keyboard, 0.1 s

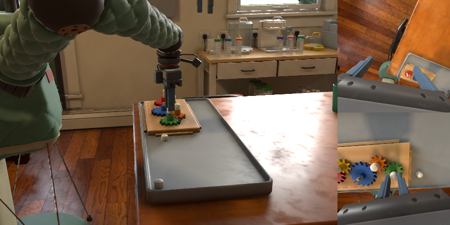R -5 320 1027, 0 100 0, 27 0 -96, 19. L 147 53 1488, 0 100 0, 26 0 -96, 110. Camera 420, -1 32 95, 100 3 0

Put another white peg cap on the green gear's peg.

R> f1 x19
